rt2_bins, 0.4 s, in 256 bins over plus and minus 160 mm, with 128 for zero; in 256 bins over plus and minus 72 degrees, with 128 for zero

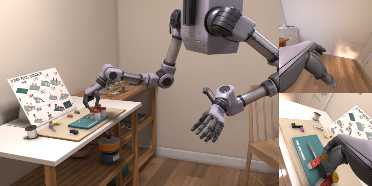R 518 -360 94, -1 1 -100, 99 -14 -1, 16, tips 15 31 124, 22 61 125, 5 63 126, -11 40 59, -27 39 53. L 243 365 165, 72 -5 -69, -24 -95 -18, 96, tips 15 12 123, 26 -105 124, 5 -106 125, -16 -106 122, -40 -102 103. Base. Camera 823 1462 619, -30 -92 -24, -95 31 -2

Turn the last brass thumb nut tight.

0 128 127 128 127 127 96 251 128 128 128 128 128 128 128 128 128 128 128 128 128 129 126 128 128 128 128 128 128 0 128 128 128 128 128 128 128 128 128 128 128 128 128 128 128 128 128 128
